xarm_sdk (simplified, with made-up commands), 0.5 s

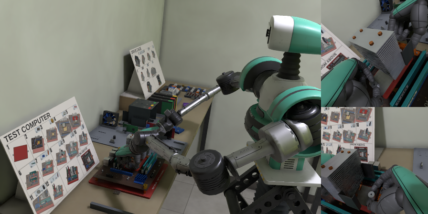R 490 -199 878, 16 69 -70, 98 -20 2, 10, tips 15 29 124, 15 64 125, 6 43 75, -10 40 66, -22 40 59. L 519 -94 863, -8 -12 -99, -74 67 -3, 3, tips 20 -35 107, 18 -60 108, 6 -44 63, -10 -41 57, -21 -40 52. Base. Camera 434 1057 1565, -1 -94 -35, -99 -3 10
right.set_servo_cartesian([489.9, -198.7, 877.5, 178.2, -45.3, 79.8])
right.set_gripper_position(85)
right.move_thumb(15.0, 29.0, 124.1)
right.move_index(15.5, 64.1, 125.0)
right.move_middle(6.5, 43.2, 74.7)
right.move_ring(-9.5, 40.5, 65.6)
right.move_little(-21.7, 39.6, 59.0)
left.set_servo_cartesian([518.7, -94.3, 862.9, -178.5, -8.2, -132.7])
left.set_gripper_position(22)
left.move_thumb(20.5, -34.6, 106.9)
left.move_index(18.0, -59.8, 108.2)
left.move_middle(6.3, -44.3, 63.2)
left.move_ring(-9.7, -41.2, 57.0)
left.move_little(-21.5, -40.4, 51.7)
base.move(0.0, 0.0, 0.0)

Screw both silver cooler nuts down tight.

right.set_servo_cartesian([490.0, -197.0, 877.3, 178.2, -41.0, 90.2])
right.set_gripper_position(64)
right.move_thumb(15.1, 29.1, 124.7)
right.move_index(15.5, 64.5, 125.8)
right.move_middle(6.5, 43.2, 73.7)
right.move_ring(-9.6, 40.5, 65.4)
right.move_little(-21.5, 39.7, 58.4)
left.set_servo_cartesian([517.5, -94.9, 863.4, -178.6, -8.2, -132.8])
left.set_gripper_position(0)
left.move_thumb(20.7, -56.8, 91.2)
left.move_index(23.2, -37.7, 92.6)
left.move_middle(6.3, -45.0, 62.5)
left.move_ring(-10.6, -42.7, 55.6)
left.move_little(-21.4, -41.1, 51.0)
base.move(0.2, 0.0, 0.0)
